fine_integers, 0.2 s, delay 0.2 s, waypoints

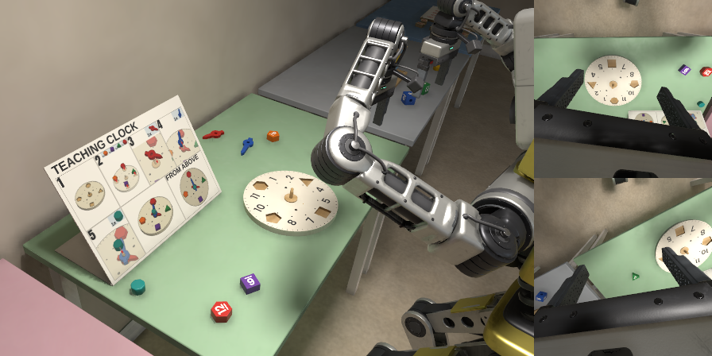R 375 -147 366, 0 0 -100, 0 100 0, 110. L 386 118 336, 0 0 -100, 0 100 0, 110. Base. Camera -56 936 845, 53 -61 -60, -71 -70 8
37531,-14657,36618,3,31405,12,11000,38557,11758,33626,23,-31414,-16,11000,0,0,0

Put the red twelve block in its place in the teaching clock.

37629,-14501,36583,2,31409,-10,11000,38637,11860,33545,24,-31420,7,11000,2369,105,485
